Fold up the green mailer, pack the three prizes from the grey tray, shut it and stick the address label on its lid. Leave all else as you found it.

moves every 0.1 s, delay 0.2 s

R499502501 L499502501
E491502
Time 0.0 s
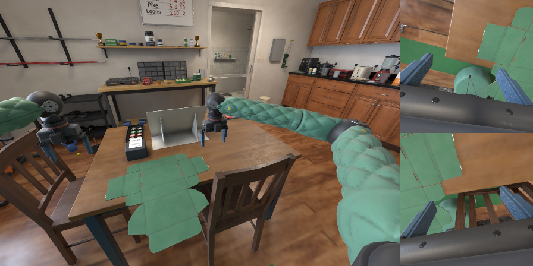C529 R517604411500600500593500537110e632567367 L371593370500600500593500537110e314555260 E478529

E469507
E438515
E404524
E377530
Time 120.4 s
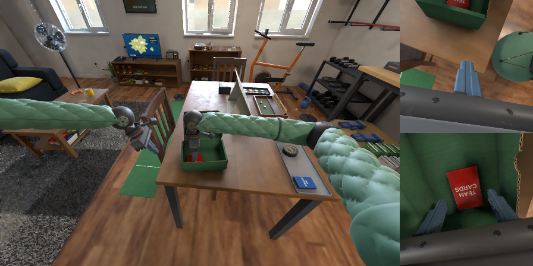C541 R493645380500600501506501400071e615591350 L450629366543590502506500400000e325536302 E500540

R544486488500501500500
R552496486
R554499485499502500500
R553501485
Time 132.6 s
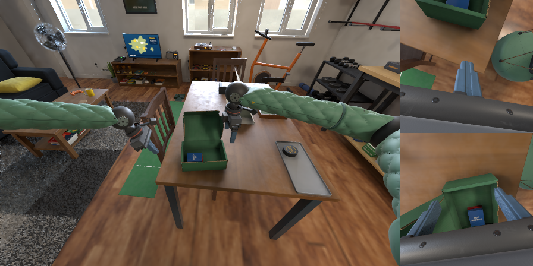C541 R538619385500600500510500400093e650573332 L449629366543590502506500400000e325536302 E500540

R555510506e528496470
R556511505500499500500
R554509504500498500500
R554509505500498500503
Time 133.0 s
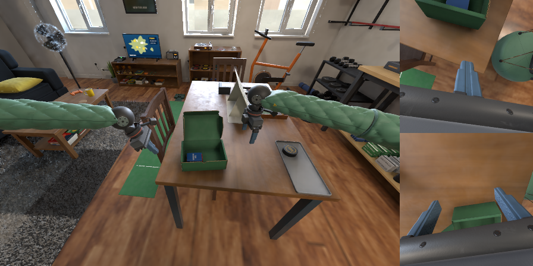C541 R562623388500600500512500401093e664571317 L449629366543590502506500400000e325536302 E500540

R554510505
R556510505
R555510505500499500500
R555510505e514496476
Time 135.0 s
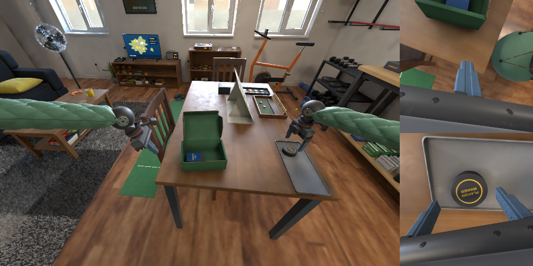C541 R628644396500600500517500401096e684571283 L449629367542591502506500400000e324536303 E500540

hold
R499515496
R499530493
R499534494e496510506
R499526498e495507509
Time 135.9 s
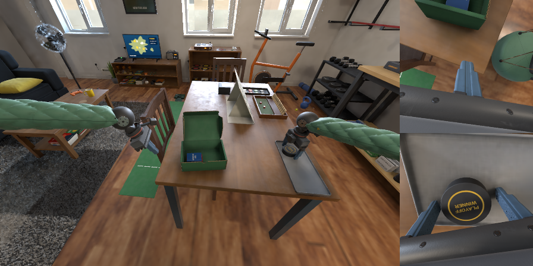C541 R628659394500600500517500401096e683574283 L449630367542591502506500400000e324536303 E500540

hold
R499498499500500499500
R499498499500500499495
R499498499500500500500
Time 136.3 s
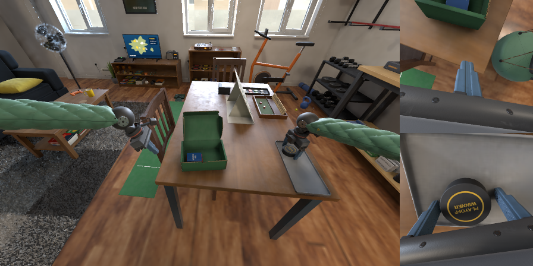C541 R628659394500600500518500402091e684574283 L449629367542591502506500400000e324536303 E500540

R499498499500500500495
hold
R499498499500500500495
hold
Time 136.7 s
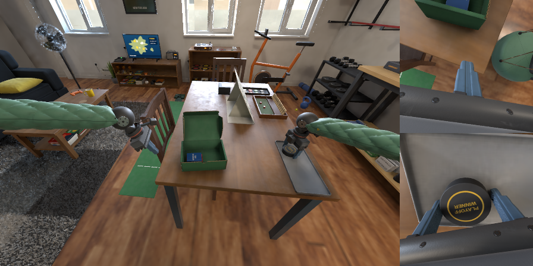C541 R628659394500600500518500402081e683574283 L449630367542591502506500400000e324536303 E500540

R499498499500500500495
hold
R499498499500500500495
hold
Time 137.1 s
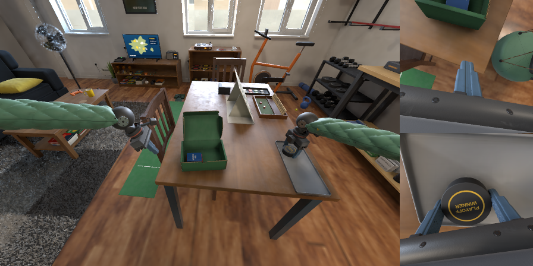C541 R628659394500600500518500402074e683574283 L449630367542591502506500400000e324536303 E500540

hold
R499494499500500500495
R499477499
R500460500500500500505
R500468499
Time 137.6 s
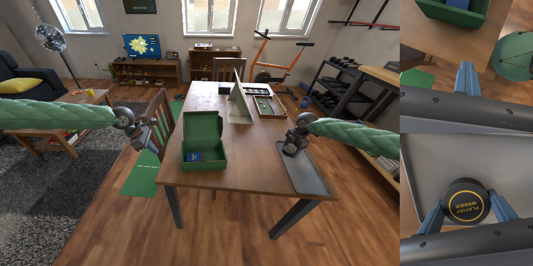C541 R628659394500600500518500402072e683574283 L449629367542591502506500400000e324536303 E500540

R499485499500500500505
hold
R500499500
R500499499500500500505
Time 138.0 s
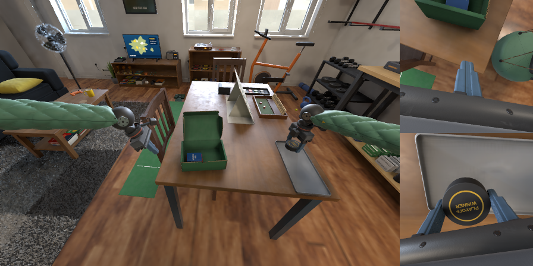C541 R628648394500600500518500402071e685571282 L449629367542591502506500400000e324536303 E500540

hold
R499497498
hold
hold
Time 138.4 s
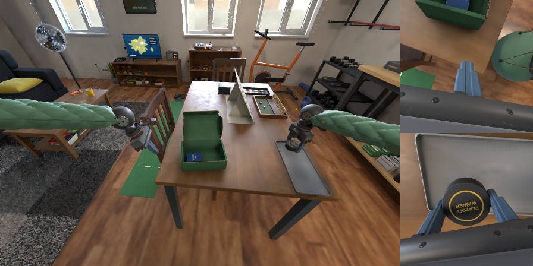C541 R628648394500600500518500402071e684571282 L449630367542591502506500400000e324536302 E500540

R499497499
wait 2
R487483497500501500500
R473469496
R459472495
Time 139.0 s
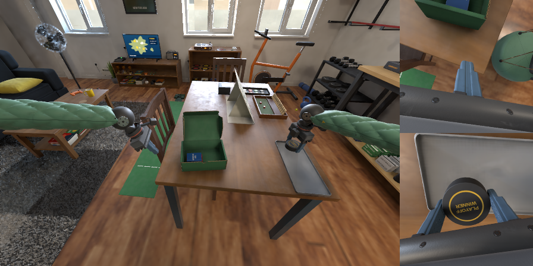C541 R628648394500600500518500402071e684571282 L449630367542591502506500400000e324536303 E500540

R450485494500501500500
R445493493500502500500e486505529
R445495493500502500500
R444493493
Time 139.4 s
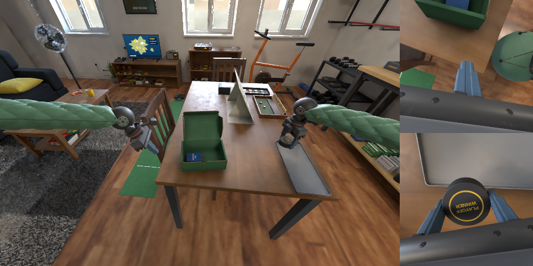C541 R612639392500600500516500401071e682571287 L449629367542591502506500400000e324536303 E500540

R445493493500501500500
R444493493500502500500
R445494493500502500500
R445494492e475506536
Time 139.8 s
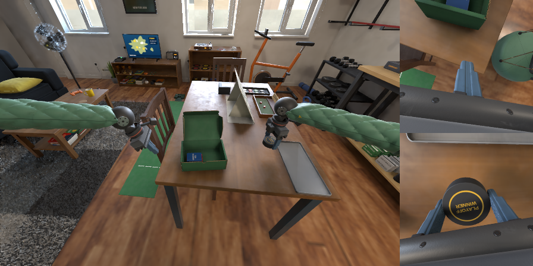C541 R589637389500600500514500401071e677573298 L449629367542591502506500400000e325536302 E500540

R446494493500501500500
R445493493500502500500
R444493492
R445493493500501501500
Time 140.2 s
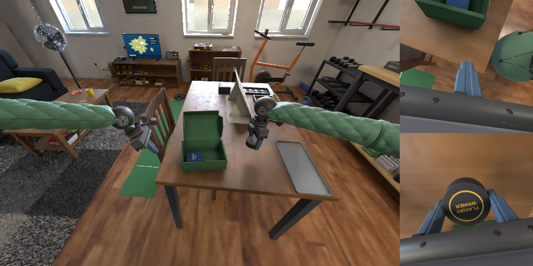C541 R566635386501600500512500401071e667575312 L449629366542591502506500400000e325536302 E500540

R445494493500501501500
R446495492500502500500e463505535
R446496493
R448501494500501501500
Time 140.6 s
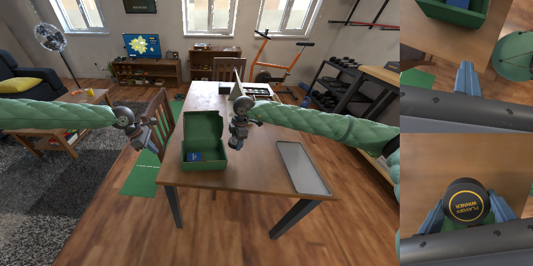C541 R542633384500600500510500400071e654579326 L449629366542591502506500400000e325536302 E500540

R455510495500501501500
R472526498
R491539500
R501546500
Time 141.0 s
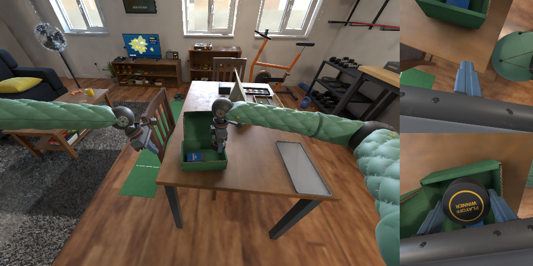C541 R520635381500600499507499400071e639582338 L449629366543590502506500400000e325536302 E500540

R502541500
R501532499
R501519499501500500500
R501509499
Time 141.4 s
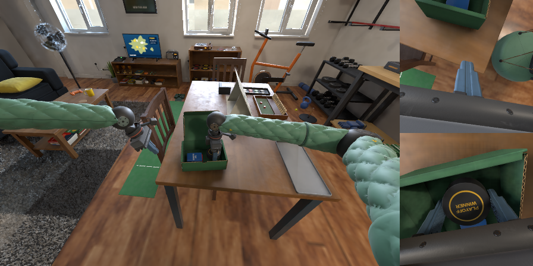C541 R518651382500600499507499400071e636591338 L449629366542591502506500400000e325536302 E500540

hold
R501498499
hold
hold
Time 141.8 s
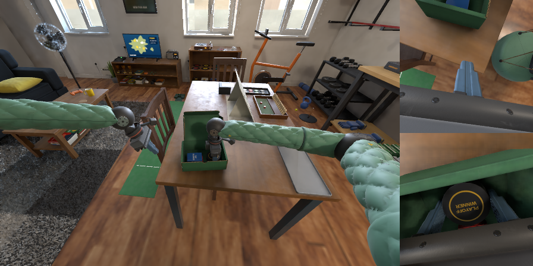C541 R518659382500600500507500400071e636594337 L449629366543590502506500400000e325536302 E500540

hold
R501498500
R502498500
hold
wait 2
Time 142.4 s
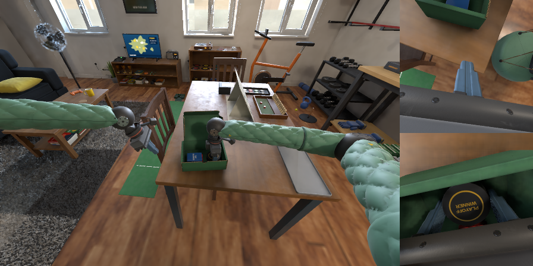C541 R518659382500600500507500400071e636594337 L449629366543590502506500400000e325536302 E500540

R501499499500500500517
hold
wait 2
R501486499
R501464499
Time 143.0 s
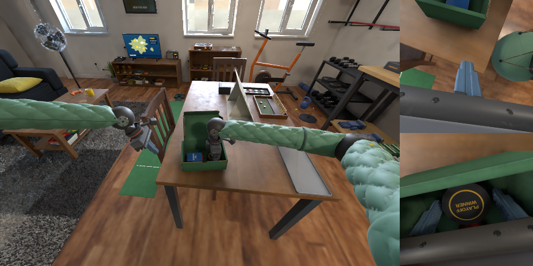C541 R518659382500600500507500400088e636594337 L449629366543590502506500400000e325536302 E500540

R502447500
R505444500
R508456501501496500500
R512473503502488501500e509484498
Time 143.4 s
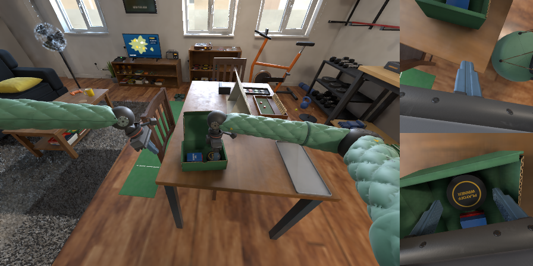C541 R518646382500600500507500400088e637588338 L449629366543590502506500400000e325536302 E500540

R515487503502483502500e511490494
R517492504502481503500e515494490
R519494504503481502500
R519494504503481502500
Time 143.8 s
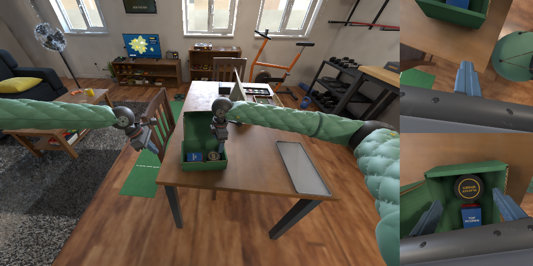C541 R522634383499600502519502402088e642581337 L449629366543590502506500400000e325536302 E500540

R520494504503481502500
R519495504503481503500
R519495504503481503500
R519495504503481502500
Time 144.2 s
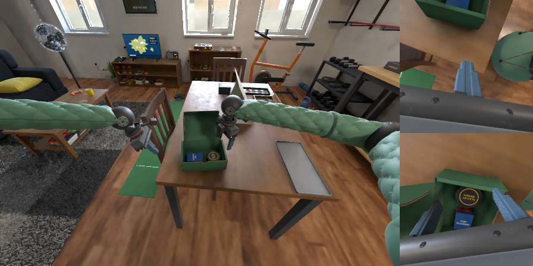C541 R530631385494600506548508413088e649578331 L449630366543590502506500400000e325536302 E500540

R518495504503481502500
R518494505503481502500
R516495506503482502500
R514495508503482502500
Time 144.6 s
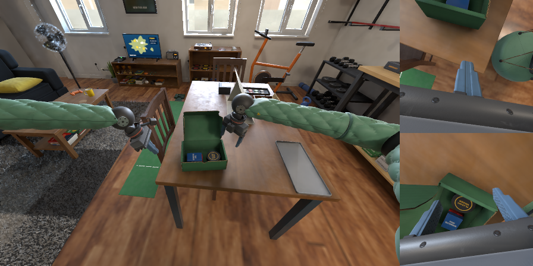C541 R538629388489599508571513430088e656577325 L449630366543590502506500400000e325536302 E500540

R513495509503481502500
R513495511503481502500
R513494520502481502500
R514493536501482501500e491496511
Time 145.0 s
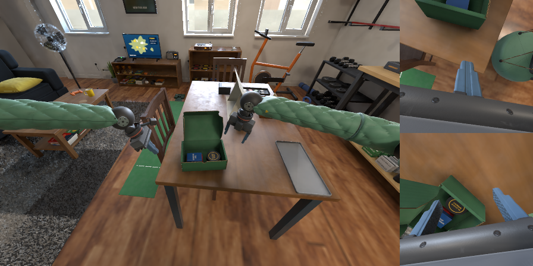C541 R544628391484598508587518453088e661575320 L449630366543590502506500400000e325536302 E500540

R512492548500483501500e483495520
R506493553500484500500
R501494554501484500497
R498494553501484500500
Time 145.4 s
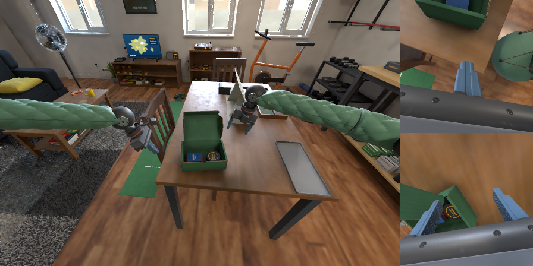C541 R549626405480598504595521478088e659573323 L449629367542591502506500400000e325536303 E500540

R493496548498486501500
R484499535494490502500
R476503521489494503500
R469505510485498504500
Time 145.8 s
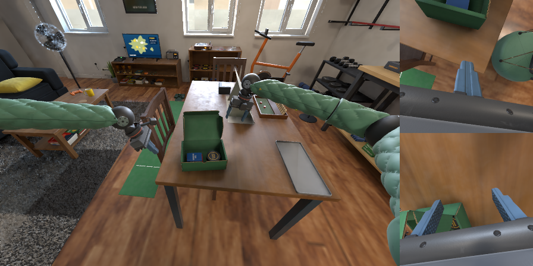C541 R549624428478598498598522500085e646573335 L449629366542591502506500400000e325536302 E500540

R465507502483501505500
R462507498482502505500
R460505493485501504500
R456503486491501503500
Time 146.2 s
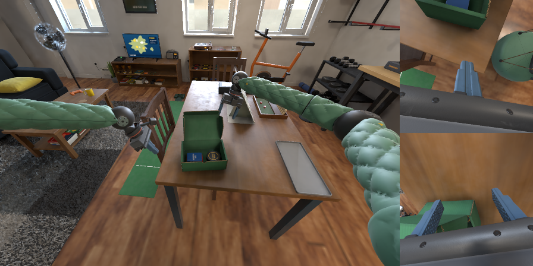C541 R536626434473593477596528500085e629576346 L449629366542590502506500400000e325536302 E500540

R465501485496501502500e477506510
R483499491e486502506
hold
R502499499
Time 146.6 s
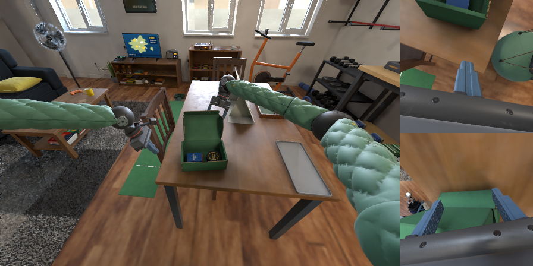C541 R519629429468587463595532493085e618580351 L449629366543590502506500400000e325536301 E500540

hold
hold
R501484484499500500500 L509499494501500502500
R502470469498500500500 L518499490502499504500
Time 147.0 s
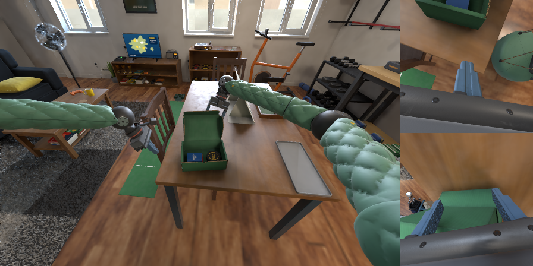C541 R519629429468587463595532493085e618580351 L449629366542590502506500400000e325536302 E500540

R505469464498500500500 L523498488503499505500
R504479466497500500500 L523498489503499505500
R503486467496500501500 L522500489503499505500e521490526
R502491467496501504500 L521500489503499505500
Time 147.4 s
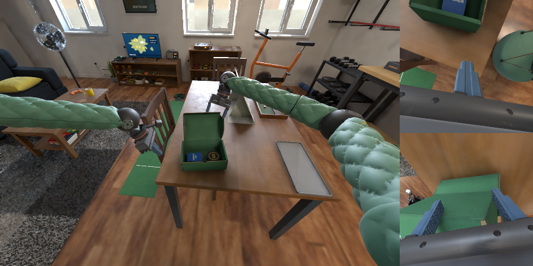C541 R519620419468587461595531493085e624578348 L455629363538592505507502400000e329533307 E500540

R501496465496504508500 L521499489503499505500
R501501463496506512500 L522499489503499504500
R501505463496507515500 L522499489503499504500
R500509464497507516500e527526472 L521499488502499505500e526492526
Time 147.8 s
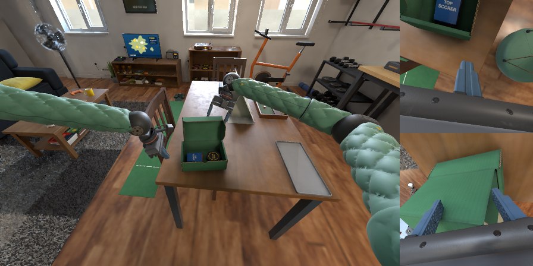C541 R519617407464584458593534490085e633580342 L463630359532594509508507401000e337529316 E500540

R500510470502505513500 L521499488502499505500e528491526
R500509478508503509500 L521499489503499504500e529493525
R499507484511502505500 L521500489503499504500e529495525
R499506489511501502500 L520499489503499505500
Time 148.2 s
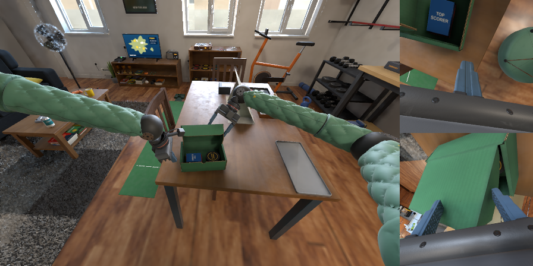C541 R519620391443572461582554479085e646589330 L472630354525596513509512401000e346525326 E500540

R499505492511500501500 L520499489503499505500
R500505492512500501500 L521499489503499504500
R500505492512500501500 L521499489502499504500
R500506492511500501500 L519499489502499505500
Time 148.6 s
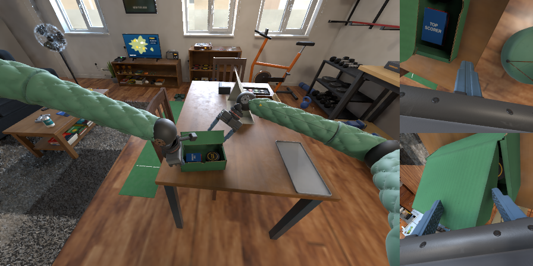C541 R519623387439575474579560487085e652591324 L481630350518597518509517402000e358522335 E500540

R500506493511500501500 L512499492502500503500
R500505493511500501500
R499503495507500500500
R498500497503500500500
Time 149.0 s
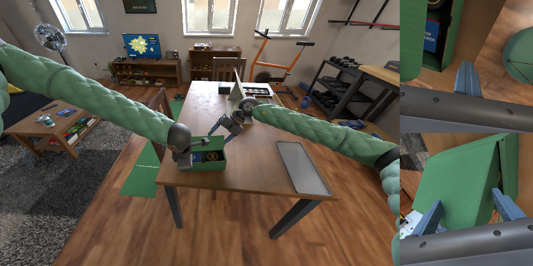C541 R519626384438577487578563498085e656592319 L489630346512597521509520402000e370520343 E500540

hold
hold
hold
hold
